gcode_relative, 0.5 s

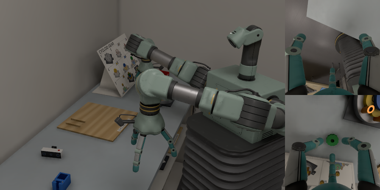R 0 -727 50, 0 0 -100, 94 35 0, 56, tips 0 -36 146, 31 18 147, -31 18 147. L 540 73 231, 0 0 -100, 0 -100 0, 142, tips 0 82 147, 71 -41 147, -71 -41 147. Base. Camera 1057 787 842, -51 -75 -42, -83 55 3

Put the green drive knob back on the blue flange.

T1 G91 G1 X0.1 Y0.0 Z-22.4 A0.0 B0.0 C0.0 S56.0
